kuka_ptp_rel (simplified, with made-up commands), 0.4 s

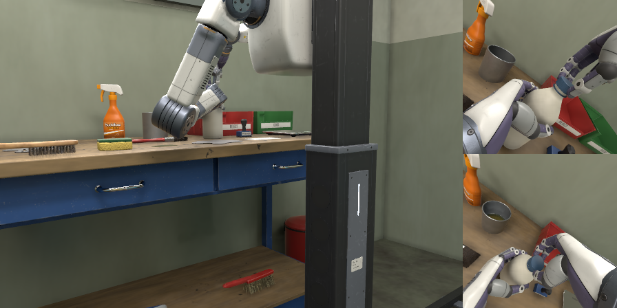R joints 94 24 -92 108 -124 85 -92, 548 -17 1113, 0 1 -100, 100 -3 0, 25, tips 10 26 123, 27 66 125, 6 66 124, -9 40 59, -21 40 53. L joints 16 23 -49 113 -25 -42 133, 547 -18 1026, 49 -83 -26, -86 -51 0, 72, tips 15 -5 125, 21 -92 126, 4 -92 125, -12 -93 121, -28 -90 109. Torso joints 799. Base. Camera -761 812 1009, 81 -57 -11, -58 -82 -1

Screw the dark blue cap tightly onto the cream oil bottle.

R: PTP_REL {A1 6.90, A2 -13.73, A3 -8.26, A4 -14.44, A5 16.37, A6 16.56, A7 38.71}
R: GRIP(10.2)
R: SET_thumb({thumb_x 3.0, thumb_y 0.9, thumb_z -0.1})
R: SET_index({index_x -0.9, index_y -0.6, index_z 0.5})
R: SET_ring({ring_x -0.9, ring_y 1.6, ring_z -2.0})
R: SET_little({little_x -0.3, little_y 0.8, little_z -1.1})
L: PTP_REL {A1 0.11, A2 0.08, A3 0.02, A4 0.05, A5 0.21, A6 -0.05, A7 -0.03}
L: GRIP(57.7)
SET_torso({t1 -0.9})
